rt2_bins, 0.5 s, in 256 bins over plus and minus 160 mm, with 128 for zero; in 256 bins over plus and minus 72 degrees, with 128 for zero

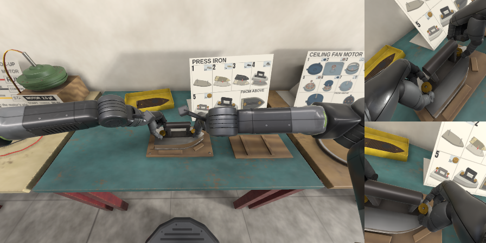R 490 -52 69, 5 28 -96, 98 -19 -1, 12, tips 13 29 123, 15 67 125, 7 44 65, -10 40 58, -22 40 52. L 482 84 70, -11 -26 -96, -92 39 0, 12, tips 18 -29 123, 16 -68 125, 6 -44 67, -10 -40 59, -22 -40 54. Base. Head 0 37. Camera 164 0 480, 68 0 -73, 0 -100 0

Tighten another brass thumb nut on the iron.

0 128 127 128 128 128 195 229 130 130 129 128 129 128 127 128 136 128 128 135 128 127 134 128 128 128 128 128 223 222 126 129 129 128 128 128 128 128 134 128 128 135 128 128 134 128 128 128 128 128
